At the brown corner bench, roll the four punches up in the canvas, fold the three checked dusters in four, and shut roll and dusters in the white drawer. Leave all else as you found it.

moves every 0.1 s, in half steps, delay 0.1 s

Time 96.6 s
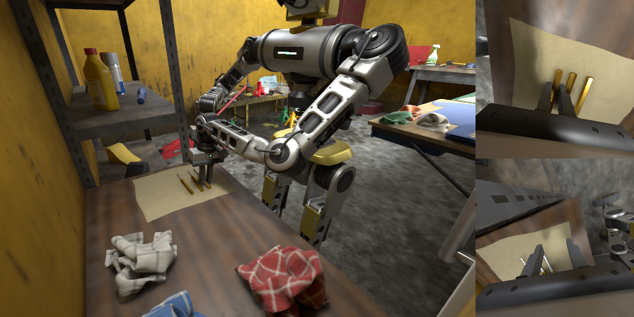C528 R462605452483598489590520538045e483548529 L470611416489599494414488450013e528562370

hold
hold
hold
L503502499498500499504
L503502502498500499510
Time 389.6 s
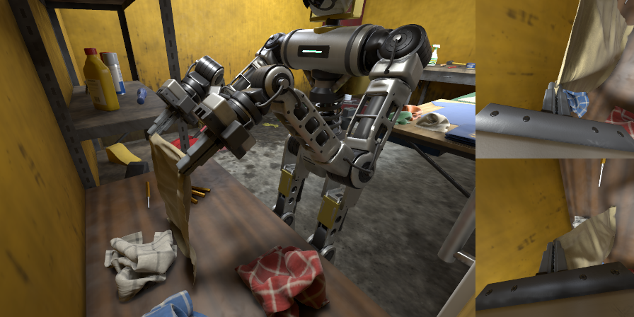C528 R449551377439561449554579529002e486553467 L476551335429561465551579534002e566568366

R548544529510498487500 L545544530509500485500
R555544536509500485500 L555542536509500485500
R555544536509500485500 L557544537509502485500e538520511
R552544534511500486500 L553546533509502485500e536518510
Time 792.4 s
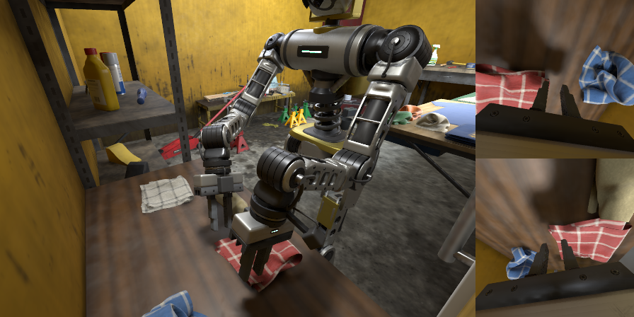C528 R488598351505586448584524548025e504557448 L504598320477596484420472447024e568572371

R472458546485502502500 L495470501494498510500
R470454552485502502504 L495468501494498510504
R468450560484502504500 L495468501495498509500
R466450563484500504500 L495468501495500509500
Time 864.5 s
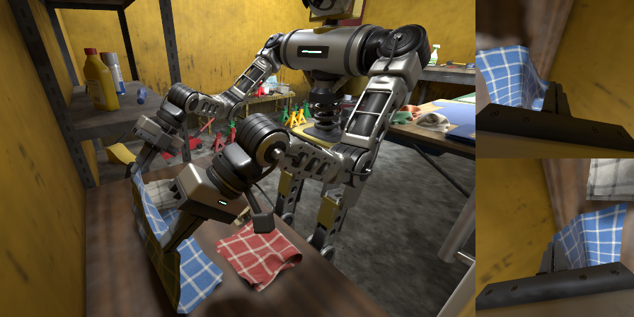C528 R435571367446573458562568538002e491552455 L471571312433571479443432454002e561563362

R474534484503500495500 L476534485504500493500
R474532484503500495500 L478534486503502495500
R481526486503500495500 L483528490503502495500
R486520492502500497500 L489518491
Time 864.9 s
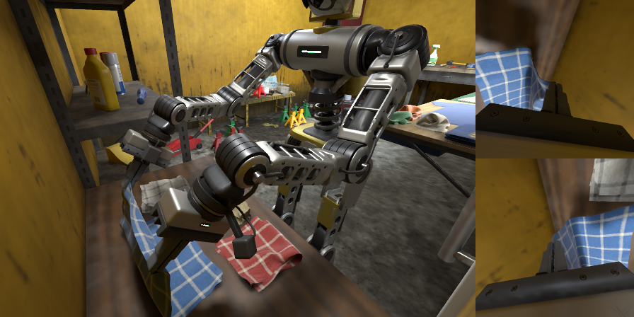C528 R430579364449576460566564540002e491547450 L465578309436574481440436453002e557559360

R493510496 L494508494501500498500
hold
hold
R500500500501500498500
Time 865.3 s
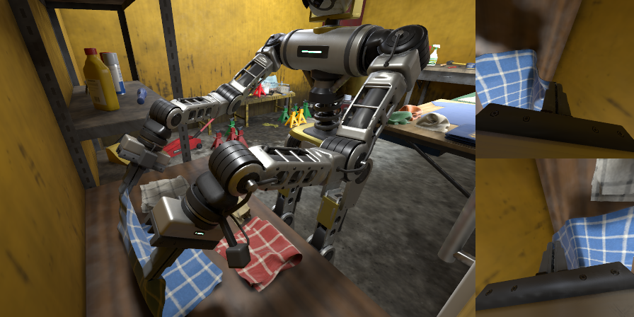C528 R429580363450577461566563540002e491544448 L464580308437575482439437452002e556557359

hold
L500500500
hold
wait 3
R507504507501500498500 L507504507501500498500
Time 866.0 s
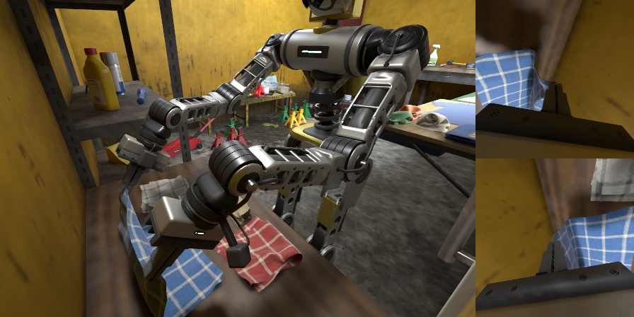C528 R429581363450578461567563540002e491544447 L464580308437575482439437452002e556557359

R515510514502498497500 L515510514502500497500
R522516521502498497500 L524520522503500495500e513522517
R529522522503500495500 L528526527504500493500
R528526524504500493500 L530530528504500493500
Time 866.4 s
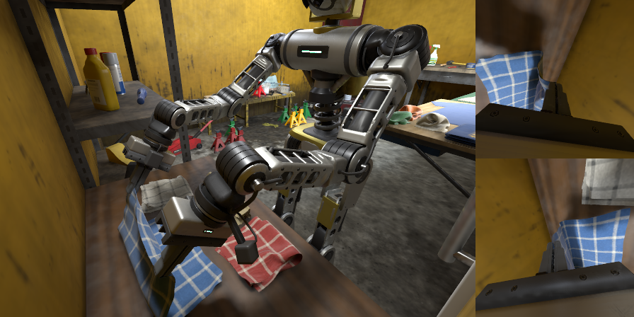C528 R433583366452579462568561542002e491548451 L468583311439577483437440451002e557560361

R526528523504498493500 L529532525503500495500
R525534520503498495500 L528534524503502495500
R524538522502500497500 L526536523503502495500
R522540521502500497500 L524538522503500495500
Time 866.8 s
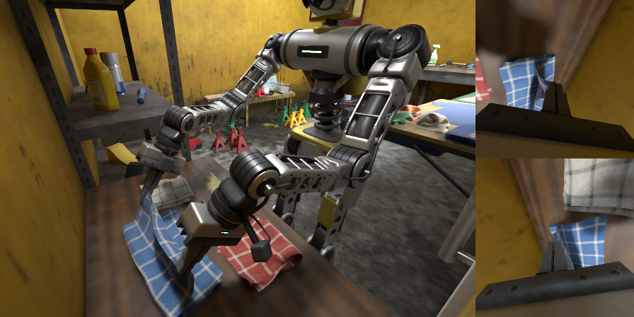C528 R438590371456582463570557543002e493554455 L475590317442580485434443450002e563565364

R521540520503500495500 L524540522503500495500
R521540520503500495500 L522540521503500495500
R522540518503500495500 L523540519503500495500
R523540516503500495500 L523540519503502495500
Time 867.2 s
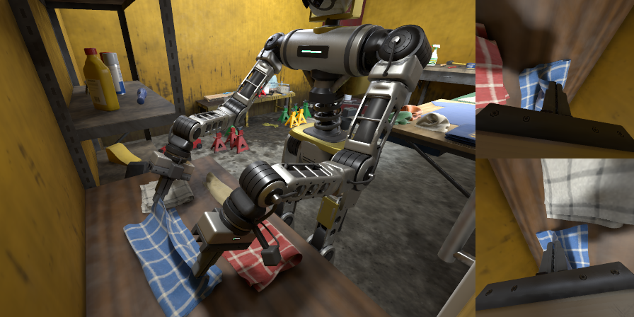C528 R444600376459584465572553545002e496560461 L480600322445583487432448449002e569571368

R521538515503500495500 L522540518503502495500
R517534515503500495500 L518534513e511512516
R510524511 L513524510502500497500
R506512506501500498500 L507512504
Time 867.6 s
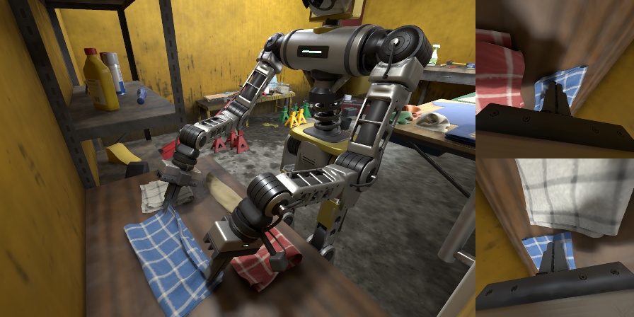C528 R447607379462586467573550546002e498563463 L484607325448585489430450448002e572573371

R502504501
hold
hold
hold
R498490499 L497490498501500503500
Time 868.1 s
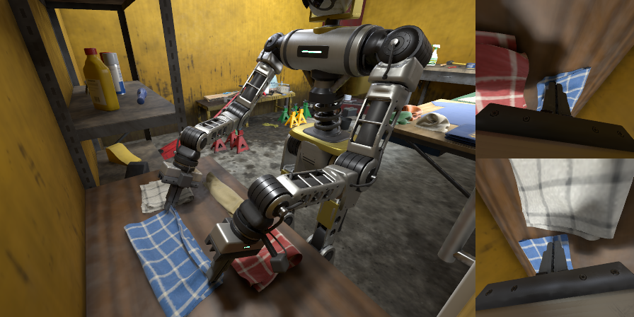C528 R448608379462586467574550546002e498563463 L485607325448585490430451448002e572573371

R495480497499500502500 L494480494501500505500
R491470495497500505500 L491470488502500508500
R488462493496500507500 L487464483501502510500
R486460492496500507500 L485462482503502511500
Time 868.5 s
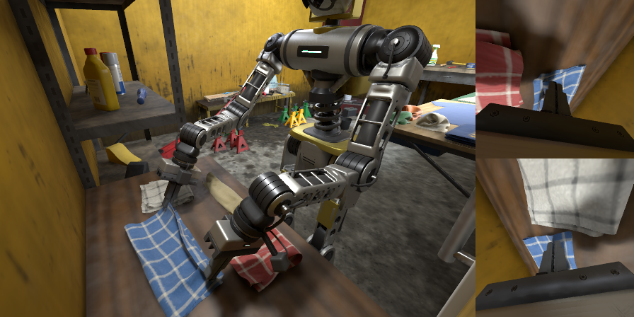C528 R447604379460585466573552545002e497563463 L484604324445583490432449448002e571573370

R485462491497500505500 L484462481503502511500
R484466488499500506500 L482464480502500508500
R483466485499500506500 L480466479500500507500
R480468483497500505500 L478468479500500507500
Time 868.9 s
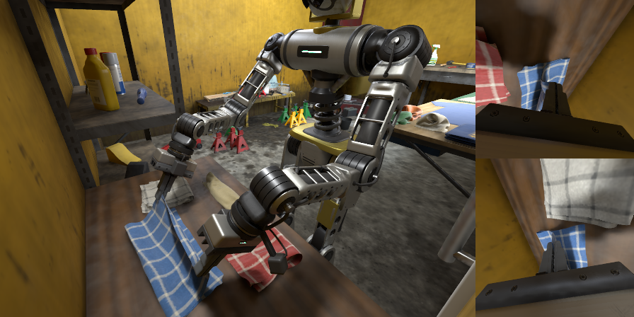C528 R443594376456582464570557544002e495560461 L479594319438578492436444448002e568569366

R477468481 L476470478502500508500
R477470481498500503500 L475470475502500508500
R476472478497502505500 L473472474500500507500
R474474477496502507500 L473474474499500506500
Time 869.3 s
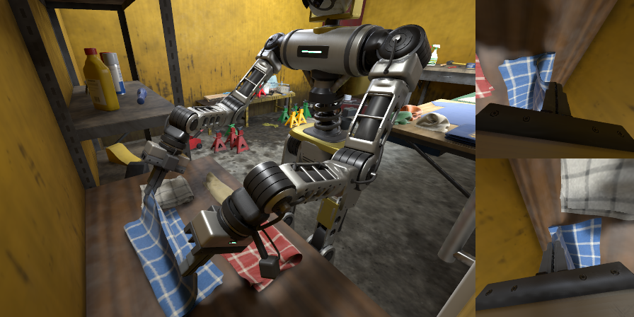C528 R438588371453580462568560543002e493555457 L474588314433574494439441447002e564565362

R473476479496500507500 L473476474498500508500
R471478478496500507500 L472476473498500508500
R470480477496500507500 L473478472496498507500
R472484481496500507500 L477484476496498507500
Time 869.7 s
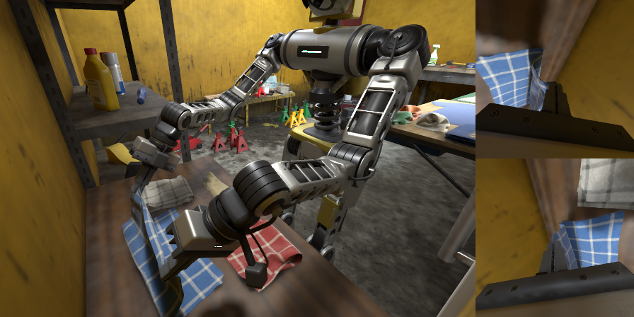C528 R432583366449576460565564540002e491549452 L467582309429570493442437448002e559559358

R481490486 L484490483
R490494494 L492496490497498501500
R496498500499500502500 L498498496
hold
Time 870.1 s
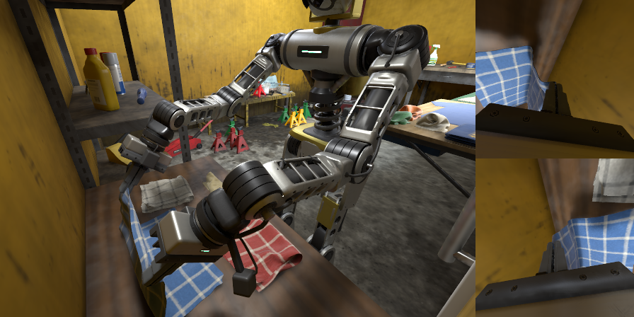C528 R429581363448575459564566539002e491547450 L464580306428569491444435449002e558557357

hold
hold
hold
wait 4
R506504509501500498500 L507504504
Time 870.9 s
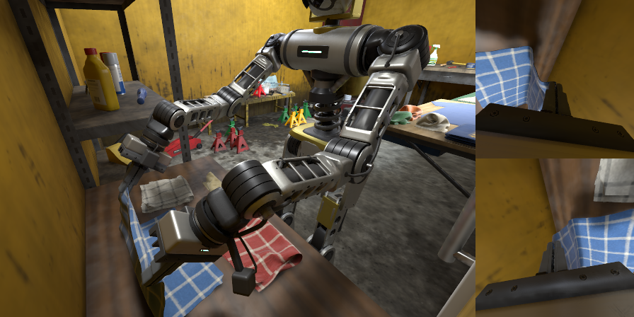C528 R429580363447574458563567539002e491547450 L464580306428569491444434449002e558557357

R514506516502500497500 L515506509e508518514
R520512524503502495500 L522510514
R527516528504502493500 L527514517
R527520528506500494500 L527520517
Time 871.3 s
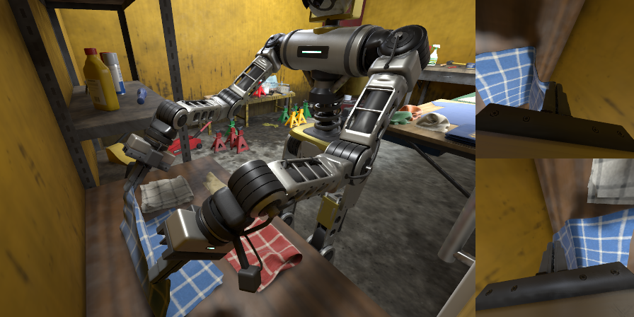C528 R431581366449576459565565539002e491550453 L467581308428569491444434449002e559560359

R525522527506500494500 L526524516
R524528526504500493500 L524526515
R524532526504502493500 L522530514
R522534525506502494500 L519532514
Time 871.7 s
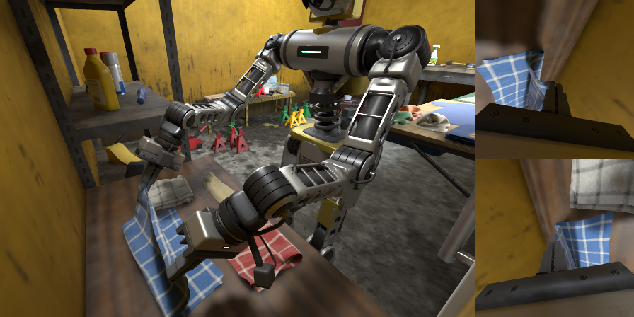C528 R438587371453579461568560541002e493556458 L472587312428569491444434449002e565567364

R519536523505500496500 L519532514
R517536522505500496500 L519532511
R517538522506500494500 L517534510
R516538519506500494500 L515532509
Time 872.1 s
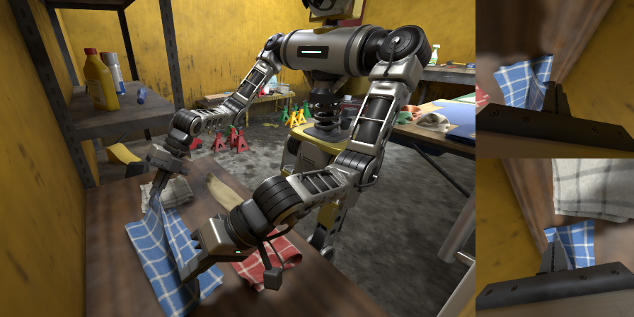C528 R443594375456582463570557543002e495560461 L476594315428569491444434449002e570570367

R515538518505500496500 L514532511
R514540520503500495500 L513534510
R513542517503500495500 L511534509
R509534512 L510528506e507508516
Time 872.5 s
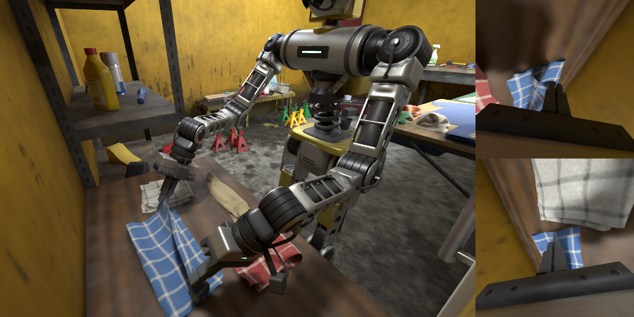C528 R446601378459584465572554544002e497562463 L478600318428569491444434449002e572572369

R505526510504502498500 L510520504
R502514508 L506512501
R501506505
hold
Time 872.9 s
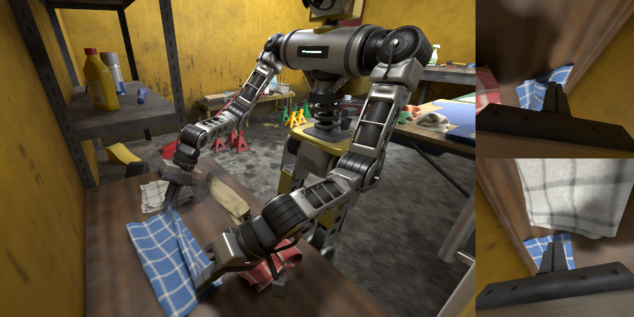C528 R447606379460585466573552545002e498563464 L479604319428569491444434449002e573574371

L502500497
hold
hold
R500500500500500500500 L500500500500500500500
hold
hold
hold
R500500500 L500500500500500500500
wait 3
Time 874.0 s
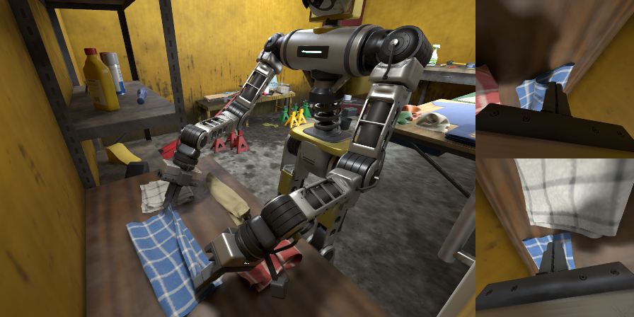C528 R447606379460585466573552545002e498563463 L479604319428569492444435449002e573573371

hold
R500500500500500500510 L500500500500500500510
R500500500500500500505 L500500500500500500506
R500500500500500500497 L500500500
L500500500500500500505
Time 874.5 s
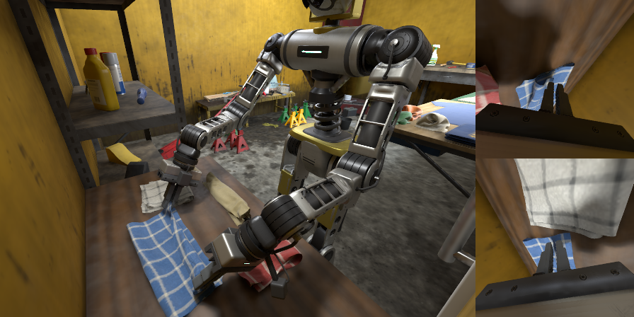C528 R447606379460585466573552545009e498563463 L479604319428569491444435449006e573573371

hold
hold
R500500500500500500505 L500500500500500500505
hold
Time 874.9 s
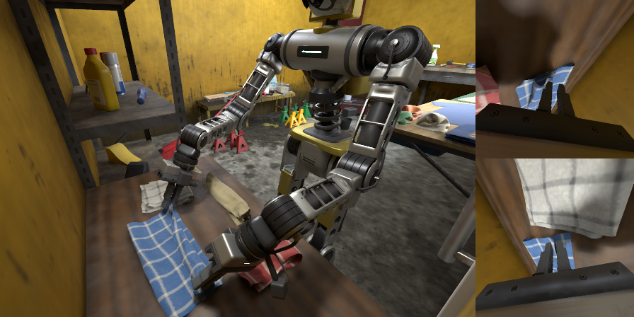C528 R447606379460585466573552545014e498563463 L479604319428569491444435449016e573573371

hold
hold
R502500504 L506500501499498497500
R505500508 L515500502499498495500
R509496512501500498500 L523496509500498493500
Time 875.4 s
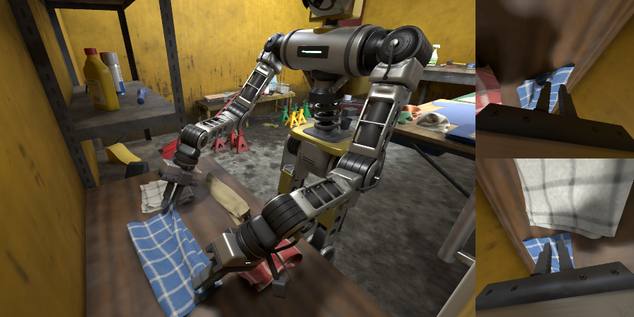C528 R447606379460585466573552545014e498563464 L480605319429570491443435449016e573574371

R512490512501500498503 L525492513501498491503
R514484511 L527488517501500491500
R514478511 L527484517499502490500
R516468512 L531476519495504485500
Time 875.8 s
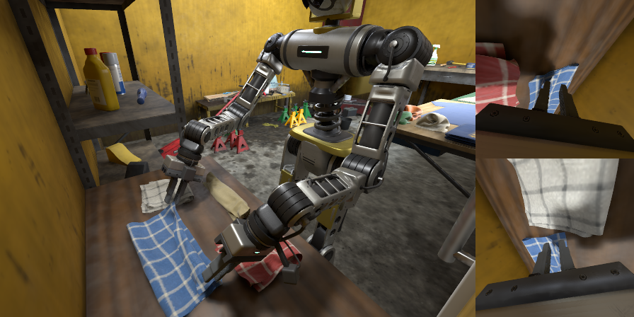C528 R450603382461586466573551545017e498565466 L486602322433574490440439449019e576575373

R515460514500500500504 L530466521492508483504
R515460518 L526464518489512484500
R515462521498498499504 L518470516488516485500
R517466522 L511472516485522486500e499494486
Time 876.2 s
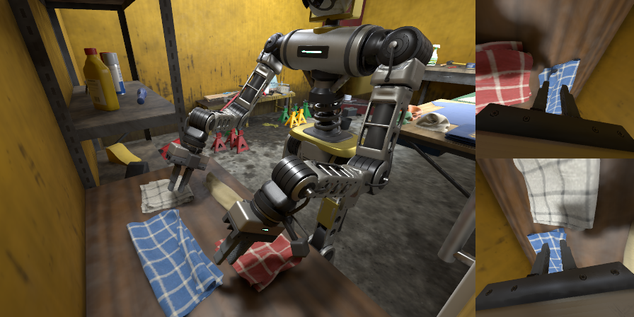C528 R453595386461586466573551545025e498566470 L492595326442581489429443458023e579576371

R516468524498498496503 L506474518484526488505e498494485
R517470527496498495500 L502474520481528489500e500492481
R517472529496498495503 L499476521480528490500e500492481
R515472533 L496476526481530489500e496492484
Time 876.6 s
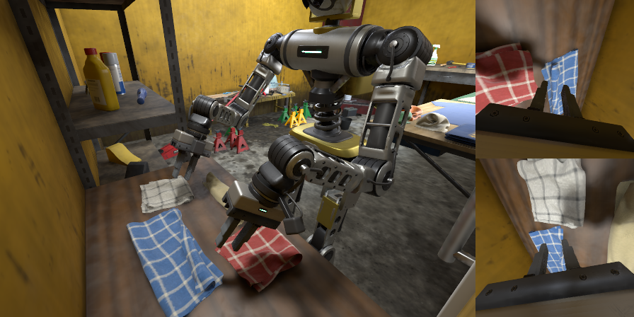C528 R458587392464585463574551544031e498568476 L493589331448584488417446483028e580574367

R516474535498500496503 L492478528481530489504
R516476538495500497500 L488480530481528489500
R515476540495498497503 L488482535481528489500
R516478543498498496500 L484482537483528490500
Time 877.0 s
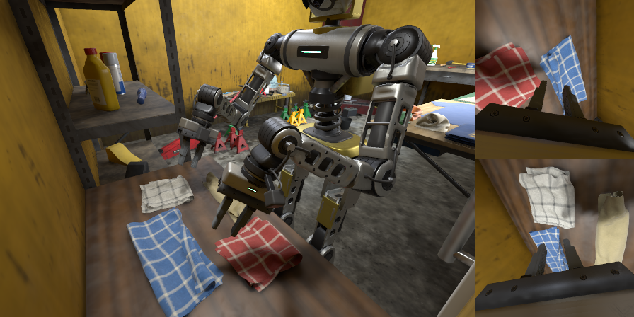C528 R461582399465585460575551543037e498569481 L491585337452587487412452507032e578572364

R517482545498498496504 L480484540483528490505
R516484547498498496500 L478486540481528489500
R515486549498498496500 L477488542480528490500
R513490541497498498500 L478492536486522492500
